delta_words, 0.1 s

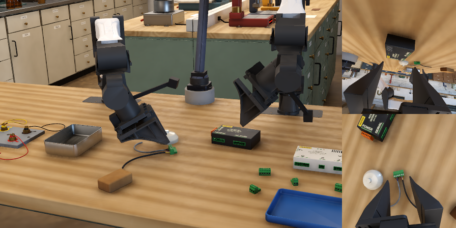R -34 432 1130, 44 90 6, 14 0 -99, 51. L 183 403 1160, -65 68 34, -46 0 -89, 75. Camera 479, -1 32 95, 100 4 0

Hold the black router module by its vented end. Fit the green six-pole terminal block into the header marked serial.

R right 4 down 9 ccw 1 close 5 L right 4 down 18 away 4 tipnear 1 cw 1 tipright 2
